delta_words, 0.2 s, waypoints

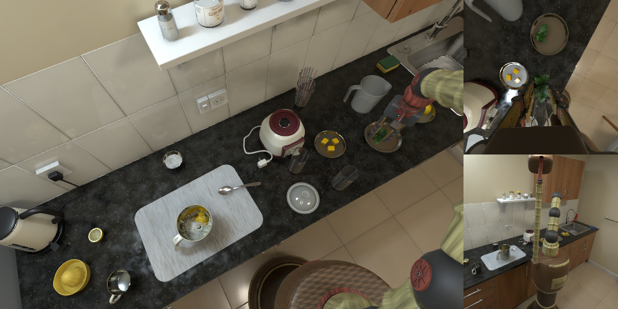R 507 836 461, 0 100 1, 79 0 -61, 33. Base. Camera 1062, -5 90 42, 100 5 0

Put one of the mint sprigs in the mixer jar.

R left 49 near 21 tipnear 1 ccw 5 close 1 B500500500
